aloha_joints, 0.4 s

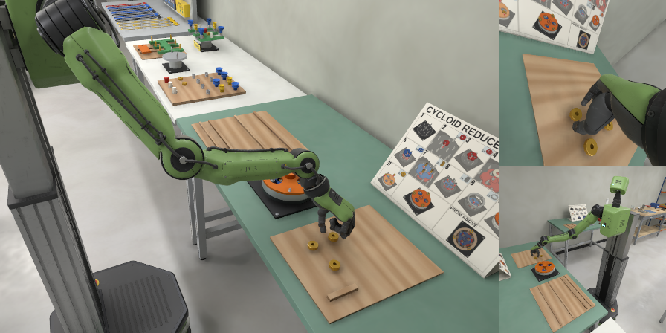R joints 25 27 59 -58 42, 575 -477 878, -1 -1 -100, 66 -75 0, 24, tips 15 20 124, 15 74 125, 6 43 75, -10 40 66. Torso joints 831. Base. Camera 49 -1018 1570, 37 74 -56, 90 -44 2
[0.445, 0.480, 1.022, -1.017, 0.734, 0.25, 0.015, 0.020, 0.124, 0.015, 0.074, 0.125, 0.006, 0.043, 0.075, -0.010, 0.040, 0.066, 0.831, 0.000, 0.000, 0.000]

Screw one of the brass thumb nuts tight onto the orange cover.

[0.455, 0.465, 0.956, -0.950, 0.729, 0.17, 0.015, 0.025, 0.124, 0.015, 0.070, 0.125, 0.006, 0.043, 0.074, -0.010, 0.040, 0.066, 0.831, 0.000, 0.000, 0.000]
